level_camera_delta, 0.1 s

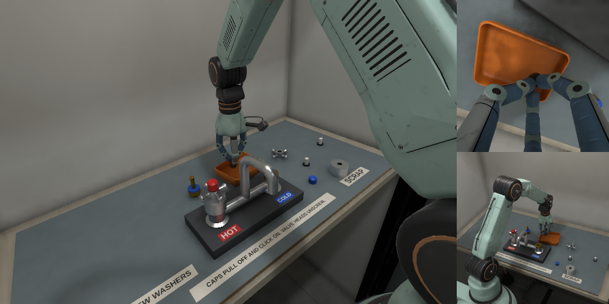R -13 379 598, 0 100 0, -81 0 -59, 4, tips 0 -4 146, 12 7 146, -11 6 146. Base. Camera 456, -4 51 86, 100 8 0

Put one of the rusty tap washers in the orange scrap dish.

R501505501500500500496t500507496i488494494m512495494
